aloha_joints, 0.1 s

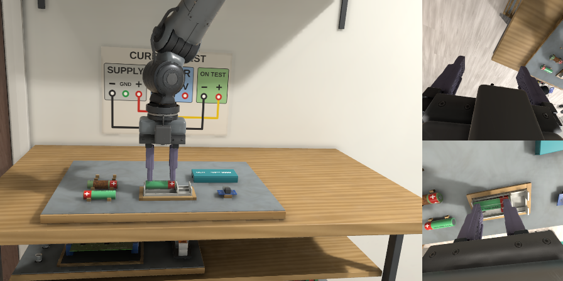R joints 22 69 -72 92 -42 -21 -65, 277 -453 867, 0 0 -100, -27 -96 0, 36. L joints 13 -5 -43 101 11 -115 33, 391 -34 1080, 0 0 -100, 0 -100 0, 94. Torso joints 648. Base. Camera -493 -211 1145, 88 -41 -24, -41 -91 6
[0.221, -0.095, -0.742, 1.766, 0.192, -2.000, 0.568, 1.00, 0.376, 1.212, -1.251, 1.601, -0.726, -0.358, -1.143, 0.38, 0.648, 0.000, 0.000, 0.000]

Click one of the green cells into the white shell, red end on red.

[0.221, -0.095, -0.742, 1.766, 0.192, -2.000, 0.568, 1.00, 0.374, 1.207, -1.252, 1.595, -0.722, -0.358, -1.146, 0.38, 0.648, 0.000, 0.000, 0.000]
